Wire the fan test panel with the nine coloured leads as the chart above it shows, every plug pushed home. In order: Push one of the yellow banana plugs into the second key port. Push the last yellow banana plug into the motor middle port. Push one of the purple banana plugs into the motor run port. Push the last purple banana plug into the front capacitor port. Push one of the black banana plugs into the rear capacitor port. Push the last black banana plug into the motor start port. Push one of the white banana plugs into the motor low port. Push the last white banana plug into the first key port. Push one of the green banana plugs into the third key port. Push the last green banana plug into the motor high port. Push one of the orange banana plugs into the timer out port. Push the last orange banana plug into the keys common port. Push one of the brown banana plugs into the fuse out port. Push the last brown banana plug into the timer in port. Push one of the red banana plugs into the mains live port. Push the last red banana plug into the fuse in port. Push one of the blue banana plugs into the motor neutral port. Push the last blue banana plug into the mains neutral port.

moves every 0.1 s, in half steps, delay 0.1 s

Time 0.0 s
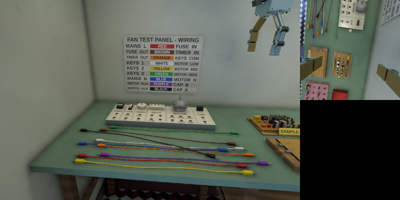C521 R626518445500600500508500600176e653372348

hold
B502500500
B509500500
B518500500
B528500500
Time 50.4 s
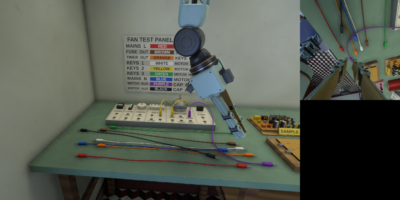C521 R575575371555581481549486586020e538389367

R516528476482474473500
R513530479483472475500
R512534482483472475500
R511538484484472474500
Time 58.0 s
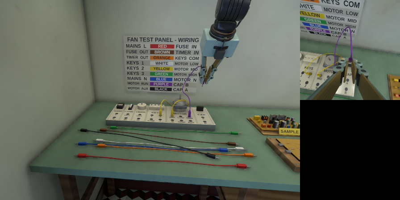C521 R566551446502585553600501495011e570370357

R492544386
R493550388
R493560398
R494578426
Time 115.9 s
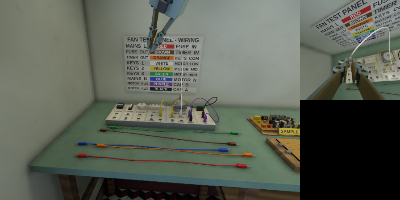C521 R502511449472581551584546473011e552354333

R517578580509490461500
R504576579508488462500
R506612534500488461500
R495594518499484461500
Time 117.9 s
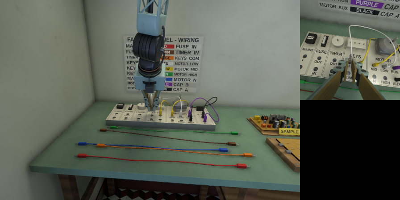C521 R501582437504586550600500492011e516397363

hold
hold
hold
hold
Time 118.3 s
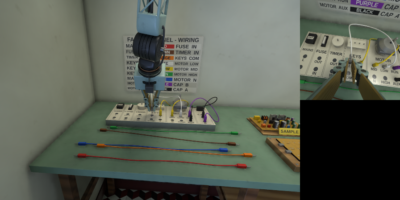C521 R501582437504586550600500492011e516397363

hold
R500506500
R500512500
R500514500
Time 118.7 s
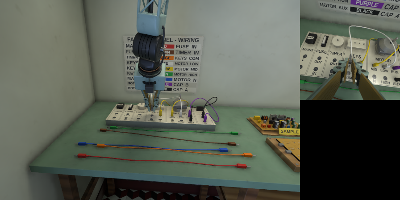C521 R501583437504587550600500492011e516397364

R500514500
R500514500
R500516500
hold
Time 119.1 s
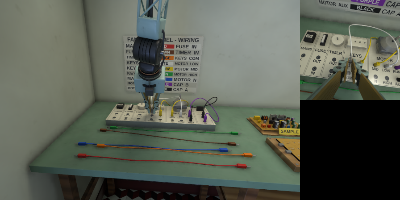C521 R501586437504586550600500492011e515400365

hold
hold
hold
R502504499
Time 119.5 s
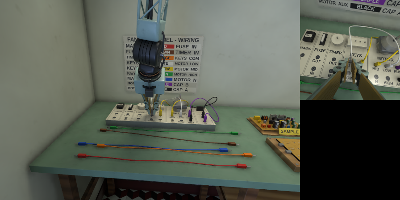C521 R501587437504586550600500492011e514400365

R500508500
R500514500
R501520502
R502526504
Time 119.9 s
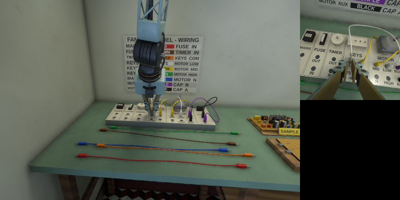C521 R501587437504586550600500492011e514401366

R500528504
R500524504
hold
R501524506
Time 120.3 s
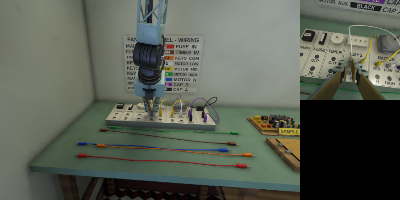C521 R501589437504585552600500492011e513403366

hold
hold
R500516504
R501508502
R501504502
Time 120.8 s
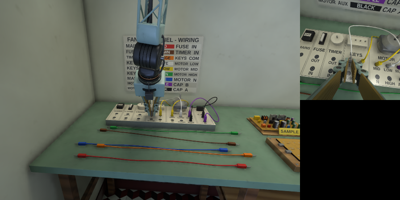C521 R501589437504586552600500492011e513403366

R500500500
hold
R500500500
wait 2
R500500500500500500510
R500500500500500500509
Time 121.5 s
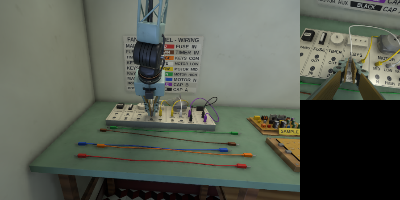C521 R502588437504586550600500492011e514402366

hold
hold
hold
hold
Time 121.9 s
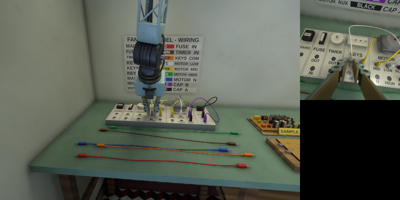C521 R501588437504586551600500492020e514402366

R500492496
R499478487
R498458475
R496440465
R498438464495504504500
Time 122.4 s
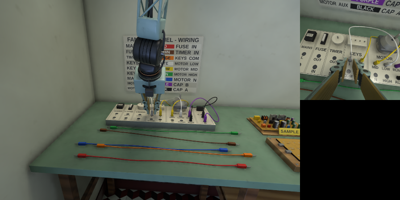C521 R501584434504586551600500492020e514398363

R498448470490512511500
R499462478484520518500
R498468481482524523500
R499472483481526526500
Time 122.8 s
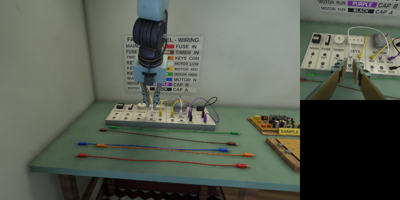C521 R501573428501589546599506485020e519386356

R497474484481524526500
R496478485481524526500
R493480483481524526500
R487490484480522528500
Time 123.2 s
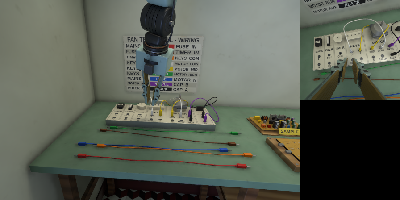C521 R500567424493593535592520466020e527379354

R481498486480522528500
R480506489479522527500
R479510492479522527500
R480514493477522527500
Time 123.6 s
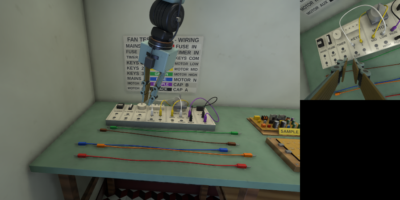C521 R497566421481595524580529448020e533378356

R481516495478520529500
R481518497478520529500
R482518499480522528500
R485520500479522527500
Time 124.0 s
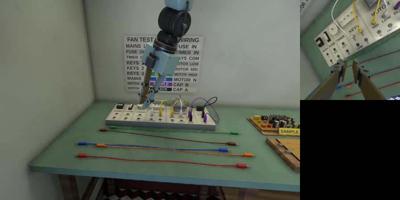C521 R493569420467593514565533432020e538383362

R484520498480520528500
R485518500480520528500
R485520500478522529500
R485520500478522529500
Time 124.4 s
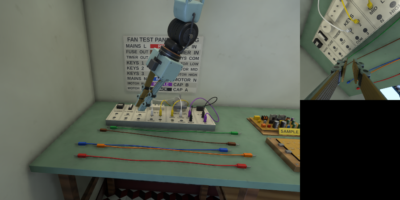C521 R489573419452588507547532418020e543390370

R485522500480522528500
R485520500480522528500
R485522500480522528500
R483522501480522528500
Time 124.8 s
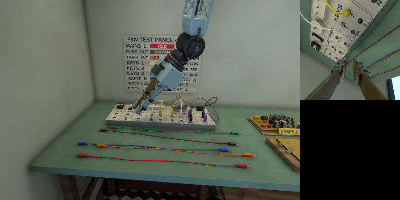C521 R486577419438578503528525407020e548399378

R482524499480522530500
R482524499480520530500
R482524499480520530500
R480526500480522528500
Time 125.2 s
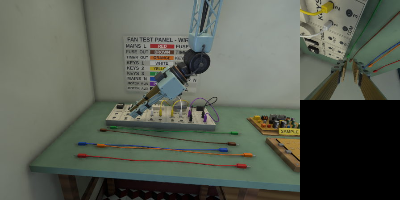C521 R482581419425566503509515402020e552411387

R478530499480522528500
R478530499484516524500
R480528498493508514500
R484520498
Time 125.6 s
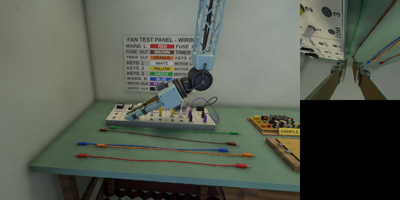C521 R478587419415552506494501400020e553426394

R493510499501502502500
hold
hold
hold
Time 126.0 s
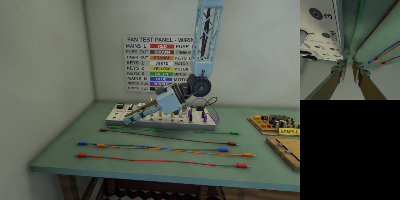C521 R476589419414550507492500400020e552430395

R481500497
R462504497
R445518493
R446532495
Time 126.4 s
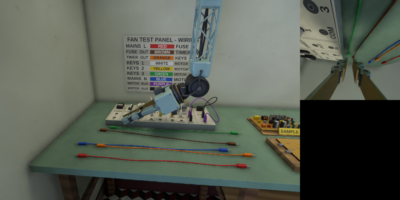C521 R472589418414550506493500400020e549431395

R463538496
R484534498
R488520498
R478508499
